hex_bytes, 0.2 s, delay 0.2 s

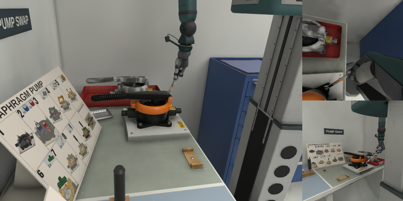R 135 306 1016, -32 81 -50, 38 59 71, 0, tips 15 44 122, 18 52 124, 7 45 63. Base. Camera 478, 2 39 92, 100 -4 0

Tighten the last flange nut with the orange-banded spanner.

7047DE81E81B9589CBFFF800800800800800800800800800800800800
